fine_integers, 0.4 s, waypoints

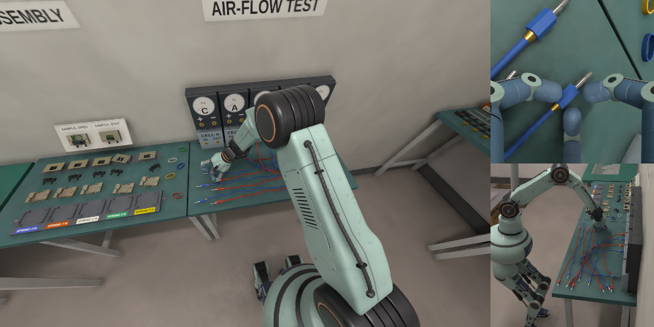R 507 293 17, 10 62 -78, 91 25 32, 22, tips 0 -19 132, 16 10 131, -16 9 131. Base. Head -10 54. Camera 46 197 693, 58 -10 -81, -17 -98 0
50675,29317,1691,-15399,-22487,-8633,2196,0,-1949,13191,1644,967,13138,-1593,914,13124,0,0,0,-1746,9426

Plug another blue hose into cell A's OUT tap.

50713,29287,488,-15555,-22465,-8529,1765,0,-1486,13282,1254,727,13233,-1199,716,13295,0,-4,0,-1769,9402
